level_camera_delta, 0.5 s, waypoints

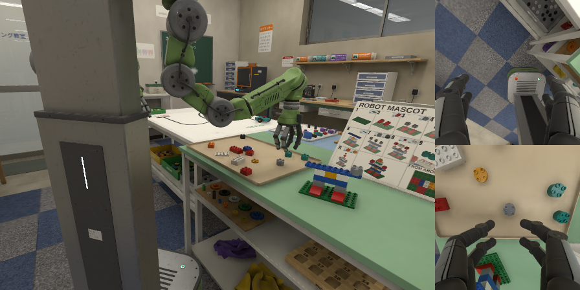R 282 275 873, 0 100 -1, 80 0 60, 42, tips 18 -29 147, 18 30 147, -18 29 147, -18 -29 147. L -425 213 1183, 0 100 0, 96 0 -27, 126, tips 18 74 147, 18 -74 147, -18 -74 147, -18 74 147. Base. Camera 369, 0 30 95, 100 -1 0

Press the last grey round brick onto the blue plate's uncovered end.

R487520525500502500501i500500500m500500500r500500500 L500500500500500500500 B500500500
